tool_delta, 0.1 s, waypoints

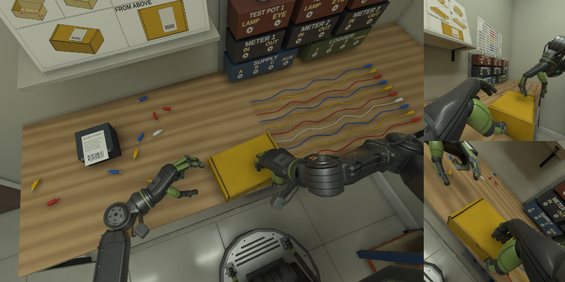R 158 629 183, 5 100 -7, -57 8 82, 48, tips 15 15 124, 21 78 125, 4 78 125, -12 79 122, -28 79 109. L -54 616 170, 83 54 17, -18 55 -82, 69, tips 15 -6 124, 24 -90 125, 6 -91 125, -10 -40 66, -21 -39 60. Base. Camera 1539, -1 90 43, 100 1 0

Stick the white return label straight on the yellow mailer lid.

R487500491506499501495t500503500i500496500m500497500r500496500l500496500 L507507492499497491484t500488500i500509500m500509500r500500500l500500500 B501499500
